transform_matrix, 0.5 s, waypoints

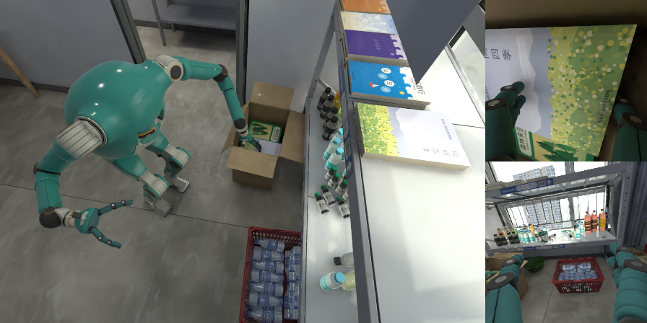R 331 -387 767, 91 41 -7, 40 -91 -8, 126, tips 0 -75 146, 12 74 147, -12 74 147. L 444 433 313, 29 8 -95, -94 -19 -30, 126, tips 0 74 145, 12 -71 147, -12 -71 147. Base. Camera 825 -468 1592, -24 51 -83, 89 46 2
right matrix: 0.097 0.404 0.910 0.331 -0.049 -0.911 0.410 -0.387 0.994 -0.085 -0.069 0.767; gripper: 0.126; thumb: 0.000 -0.075 0.146; index: 0.012 0.074 0.147; middle: -0.012 0.074 0.147
left matrix: 0.200 -0.937 0.286 0.444 -0.980 -0.185 0.077 0.433 -0.019 -0.296 -0.955 0.313; gripper: 0.126; thumb: 0.000 0.074 0.145; index: 0.012 -0.071 0.147; middle: -0.012 -0.071 0.147
base: 0.000 0.000 0.000

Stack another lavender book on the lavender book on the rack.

right matrix: 0.097 0.404 0.910 0.331 -0.049 -0.911 0.410 -0.387 0.994 -0.085 -0.069 0.768
left matrix: 0.197 -0.897 0.395 0.463 -0.980 -0.172 0.098 0.436 -0.020 -0.406 -0.913 0.322; gripper: 0.121; thumb: 0.000 0.060 0.149; middle: -0.012 -0.071 0.146
